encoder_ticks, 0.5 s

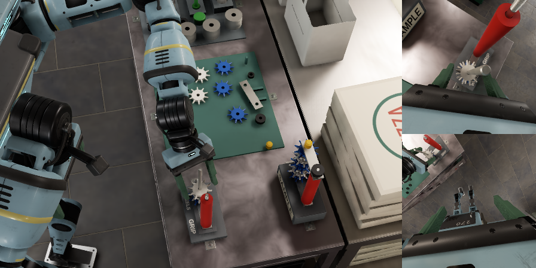R joints 141 33 -71 104 128 -115 84, 336 -145 403, 0 0 -100, 0 -100 0, 110. L joints 120 32 -114 106 -103 41 33, 532 56 68, 35 -40 -85, -75 -67 0, 68. Torso joints 467. Base. Camera 659 -548 1334, -10 51 -86, 98 21 0
3647,2428,1241,3232,3508,738,3008,110,3413,2408,751,3249,874,2520,2427,68,467,0,0,2048

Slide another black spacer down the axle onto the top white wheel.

3646,2428,1241,3232,3508,738,3007,110,3464,2586,704,3417,840,2521,2412,68,467,0,0,2048
